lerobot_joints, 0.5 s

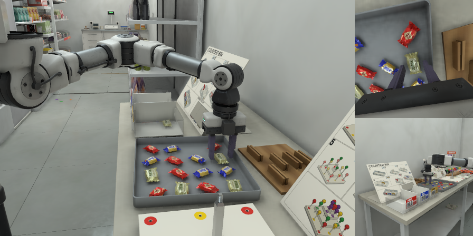R joints -36 97 95 104 84 83 39, 719 -131 877, 0 0 -100, 96 -28 0, 46. Torso joints 619. Base. Camera 274 -707 1247, 44 83 -35, 89 -46 2
{"j1.pos": -36.4, "j2.pos": 97.1, "j3.pos": 95.4, "j4.pos": 104.3, "j5.pos": 84.3, "j6.pos": 83.4, "j7.pos": 39.2, "grip.pos": 42, "t1.pos": 618.7, "forward.pos": 0.0, "left.pos": 0.0, "turn_left.pos": 0.0}

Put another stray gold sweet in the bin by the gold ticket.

{"j1.pos": -36.4, "j2.pos": 96.5, "j3.pos": 96.2, "j4.pos": 104.3, "j5.pos": 85.2, "j6.pos": 82.7, "j7.pos": 39.1, "grip.pos": 28, "t1.pos": 618.8, "forward.pos": 0.0, "left.pos": 0.0, "turn_left.pos": 0.0}
